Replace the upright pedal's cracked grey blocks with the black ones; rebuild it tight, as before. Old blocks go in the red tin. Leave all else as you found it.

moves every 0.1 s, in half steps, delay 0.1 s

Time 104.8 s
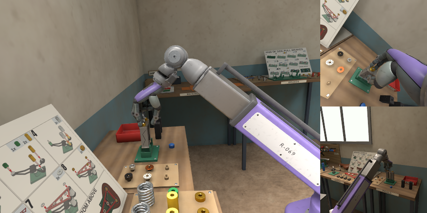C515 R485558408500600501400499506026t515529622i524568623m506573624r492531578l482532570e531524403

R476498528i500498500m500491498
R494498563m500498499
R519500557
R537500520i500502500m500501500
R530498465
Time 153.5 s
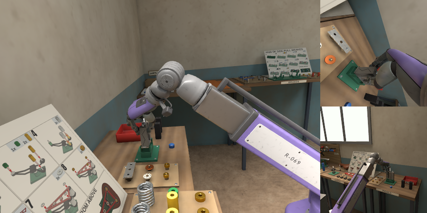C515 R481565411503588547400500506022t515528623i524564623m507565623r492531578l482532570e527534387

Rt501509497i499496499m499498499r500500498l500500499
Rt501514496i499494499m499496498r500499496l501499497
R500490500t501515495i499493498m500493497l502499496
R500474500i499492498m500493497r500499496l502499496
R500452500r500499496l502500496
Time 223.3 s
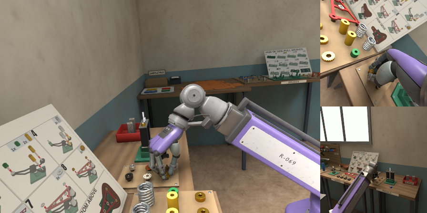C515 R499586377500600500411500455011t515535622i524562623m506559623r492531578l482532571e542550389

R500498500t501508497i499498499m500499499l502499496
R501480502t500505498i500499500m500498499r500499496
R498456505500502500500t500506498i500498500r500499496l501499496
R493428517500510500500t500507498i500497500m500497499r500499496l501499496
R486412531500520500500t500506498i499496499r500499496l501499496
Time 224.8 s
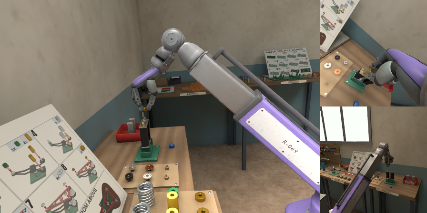C515 R484546418500600499400500506007t516538621i523562623m507559623r492528565l483531557e529512413

R489522555
R496538524
R500542504
R500534500
R502520499
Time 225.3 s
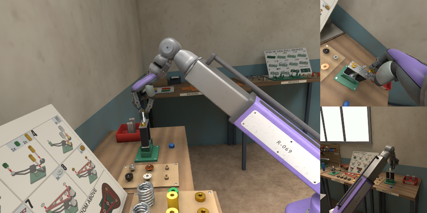C515 R483553425500600500400500506007t515538622i523561622m506558622r492528564l483531557e528519419

R502512499
hold
R500502500
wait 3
R502500499
R502502499
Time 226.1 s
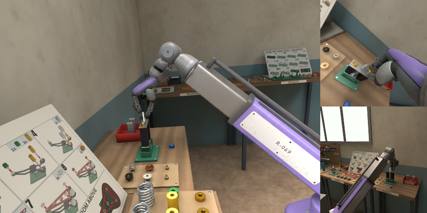C515 R483555425500600500400500506007t515538622i523561622m506558622r492528564l483531557e528521419

R502506499
R502508499t500510496i500496499m500496499
R502508499
R500508500
R500508500
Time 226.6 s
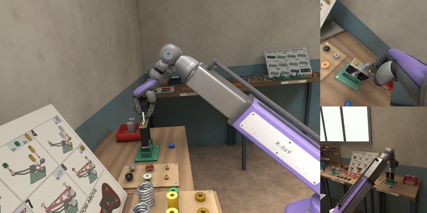C515 R483557425500600500400500506007t515538621i524560622m506559623r492528564l483531557e528523419

R500508500
R500506500
hold
R500498500
hold
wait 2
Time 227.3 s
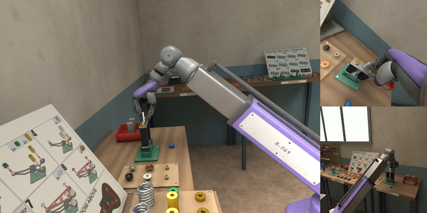C515 R483558425500600500400500506009t514536622i524560622m506559623r492528565l483531557e528523419

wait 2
R500500500t501507497i499498499m500496498
Rt500502500i500499500m500499500r500500499
Rt500499500i500501500m500501500r500500501
Rr499500500
Rm500501500r500500499
Rt500499500i500501500m500501500r500500499
Rt500497500i500504501m500504500
Rt500493500i500506501m500507500r500500503l500500502
Rt501494500i500504500m500505500r500501506l500500508
Rt501497500l500500506
Rr499503506l500501508
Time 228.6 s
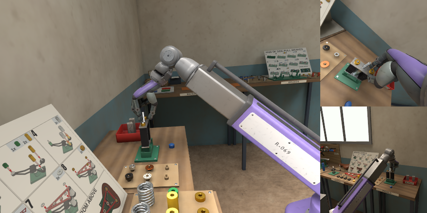C515 R483558425500600500400500506022t515529622i524566623m506566623r492529570l483531561e528524419

Rr499502505l499501505
R500498496r499501506l499501504
R497498481r500501503
R498498470r500500502l501501504
R517498476
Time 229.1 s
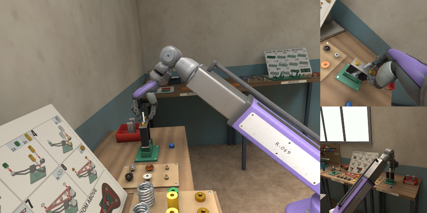C515 R482558422500600500400500506022t515529622i524566623m506566623r491531577l482532568e528523416

R534498497l500500502
R532500538l500500501
R513500567m500497500
R487500560i499496500m500491498
R470500524i498493499
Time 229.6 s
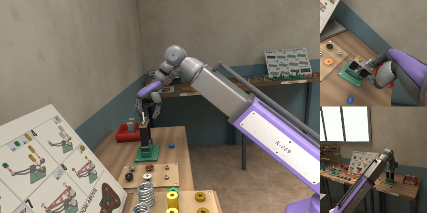C515 R486558428500600500400500505027t515529622i526573624m506568624r491531579l482532570e531523422

R473500469i498493499m500499499
R490500436i500499500
R517498445m500501500
R533498481
R531498536
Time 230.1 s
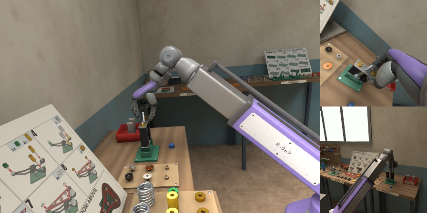C515 R485558421500600500400500506024t515529622i524568624m507568623r491531579l482532570e531524415

R513500567
R488502562i499496499m498492499
R470500524i498493499m499494499
R473500469i499494499m500499500
R490498436i500499500
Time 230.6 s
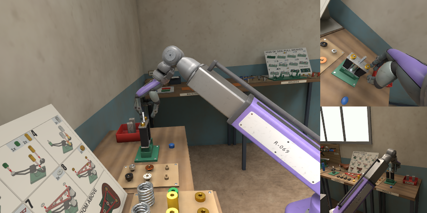C515 R483558429500600500400500506021t515529622i524566623m506565623r491531579l482532570e528523421

R517498445
R534498483i500501500
R531500536
R513500567
R488500562i500496499m499492498
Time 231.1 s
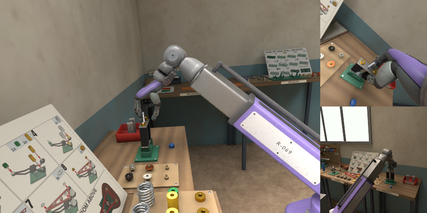C515 R486558425500600500400500505027t515529622i524568623m507574625r491531579l482532570e532524420

R470500526i498493499m499493498
R473500469m500499499
R488500435i500499500
R516498443m500501500
R534498483
